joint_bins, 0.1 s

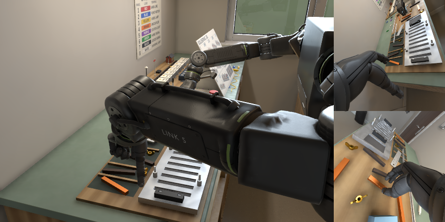R joints 53 66 -65 92 108 -60 -62, 483 -294 47, 0 0 -100, 26 96 0, 20, tips 13 23 105, 20 55 106, 5 56 105, -8 34 55, -18 33 50. L joints 118 81 -122 113 111 -52 -32, 453 302 173, 0 0 -100, -58 82 0, 81, tips 13 11 103, 20 -89 104, 5 -90 105, -9 -33 56, -18 -33 50. Torso joints 747. Base. Camera 248 750 514, 27 -87 -41, -96 -30 0

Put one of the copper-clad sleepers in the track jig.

127 127 128 127 128 129 127 63 128 128 128 128 128 128 128 128 128 128 128 128 128 128 128 128 128 128 128 128 128 128 255 128 128 128 128 128 128 128 128 128 128 128 128 128 128 128 128 128 128 128
